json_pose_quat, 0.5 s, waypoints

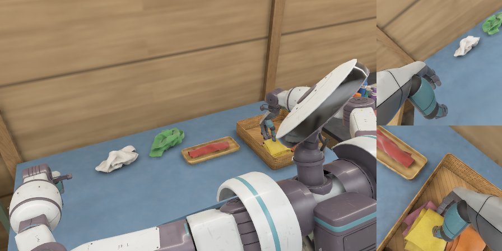R 793 -428 876, -56 0 -83, 83 0 -56, 36, tips 22 30 153, 30 86 155, 6 86 155. L 715 701 972, 1 0 -100, -100 0 -1, 59, tips 21 -18 153, 30 -98 155, 6 -98 155. Base. Camera -343 499 1898, 78 -29 -55, -38 -93 -4
{"right": {"position": [0.793, -0.428, 0.876], "rotation": [0.208, -0.674, -0.677, 0.209], "gripper": 0.036, "thumb": [0.022, 0.030, 0.153], "index": [0.030, 0.086, 0.155], "middle": [0.006, 0.086, 0.155]}, "left": {"position": [0.715, 0.701, 0.972], "rotation": [0.002, -0.708, 0.706, -0.003], "gripper": 0.059, "thumb": [0.021, -0.018, 0.153], "index": [0.030, -0.098, 0.155], "middle": [0.006, -0.098, 0.155]}, "base": [0.000, 0.000, 0.000]}

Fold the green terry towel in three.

{"right": {"position": [0.809, -0.428, 0.891], "rotation": [0.173, -0.687, -0.684, 0.174], "gripper": 0.035, "thumb": [0.021, 0.029, 0.153], "index": [0.029, 0.087, 0.154], "middle": [0.006, 0.086, 0.154]}, "left": {"gripper": 0.060}}
